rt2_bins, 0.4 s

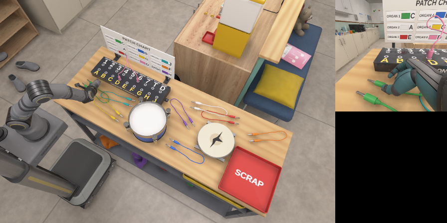R 479 -55 35, 19 68 -71, 96 -26 0, 12, tips 13 21 105, 13 57 105, 5 36 62. Base. Camera -11 -874 1259, 39 22 -89, 48 -88 0

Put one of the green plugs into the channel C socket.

0 129 133 113 128 128 128 216 128 128 128 128 128 128 128 128 128 128 128 128
